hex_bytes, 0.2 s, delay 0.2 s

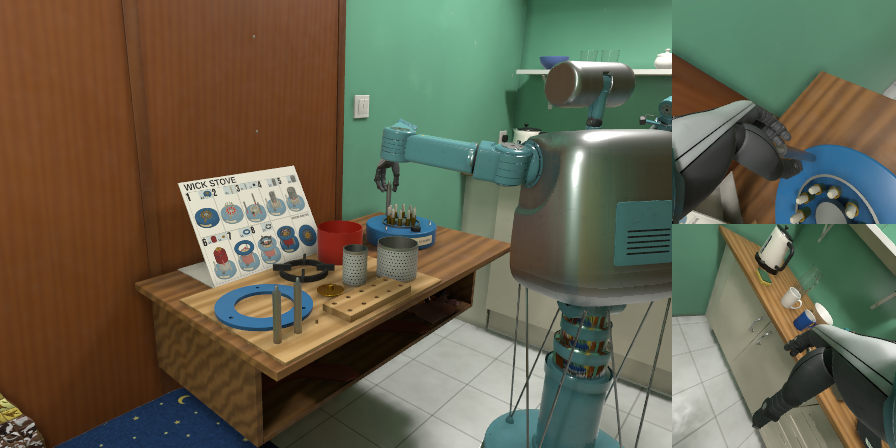R 1118 254 1708, 0 100 0, 28 0 96, 96, tips 15 -12 123, 21 106 124, 4 106 125. L 198 368 1695, 10 99 -12, 63 -16 -76, 33, tips 15 -22 125, 21 -71 125, 4 -71 126. Base. Camera 538, 0 29 96, 100 -2 0

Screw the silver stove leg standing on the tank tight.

8008008008008008000008008008008008008008008008007F37EF802786927303A61800800800800800800800800800800800800
